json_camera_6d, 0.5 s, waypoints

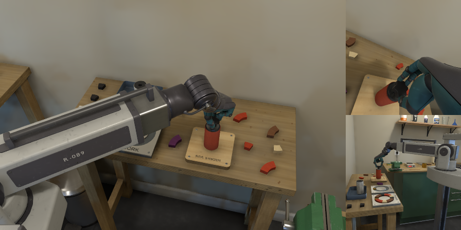R 129 13 1013, 2 70 72, 63 -57 53, 24, tips 4 25 120, 26 63 122, 5 64 122, -8 29 70, -16 30 60. Base. Camera 883, -2 -70 -71
{"arm": {"position": [0.129, 0.013, 1.013], "rotation": [-0.776, -0.443, 0.449, 0.631, -0.565, 0.532], "gripper": 0.024, "thumb": [0.004, 0.025, 0.120], "index": [0.026, 0.063, 0.122], "middle": [0.005, 0.064, 0.122], "ring": [-0.008, 0.029, 0.070], "little": [-0.016, 0.030, 0.060]}, "base": [0.000, 0.000, 0.000]}

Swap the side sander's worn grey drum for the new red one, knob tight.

{"arm": {"position": [0.129, 0.013, 1.013], "rotation": [-0.371, -0.660, 0.653, 0.928, -0.278, 0.247], "gripper": 0.006, "thumb": [0.028, 0.067, 0.098], "index": [0.020, 0.042, 0.114], "middle": [0.005, 0.046, 0.113], "ring": [-0.008, 0.028, 0.064], "little": [-0.017, 0.031, 0.058]}, "base": [0.000, 0.000, 0.000]}
